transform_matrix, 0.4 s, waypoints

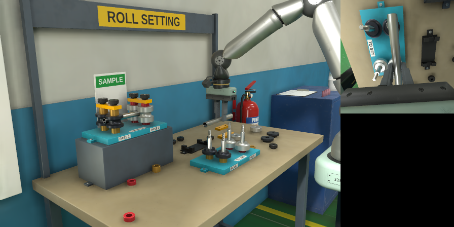R 143 -450 1008, 0 -1 -100, 0 -100 1, 18. Base. Camera 1135 193 1272, -72 -66 -20, -67 74 -3
matrix: 1.000 0.005 -0.005 0.143 0.005 -1.000 -0.005 -0.450 -0.005 0.005 -1.000 1.008; gripper: 0.018
base: 0.000 0.000 0.000

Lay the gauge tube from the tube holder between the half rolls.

matrix: 1.000 0.004 -0.004 0.153 0.004 -1.000 0.002 -0.410 -0.004 -0.002 -1.000 1.005; gripper: 0.000
